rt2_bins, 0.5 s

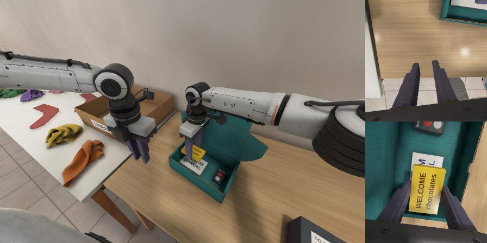R 478 106 94, -1 -1 -100, -96 27 1, 56. L 337 250 162, 0 0 -100, 0 -100 0, 25. Base. Camera 151 31 510, 74 28 -61, 36 -93 0

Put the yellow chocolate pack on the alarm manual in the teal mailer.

0 128 129 81 128 128 127 153 128 128 128 128 128 128 206 128 128 128
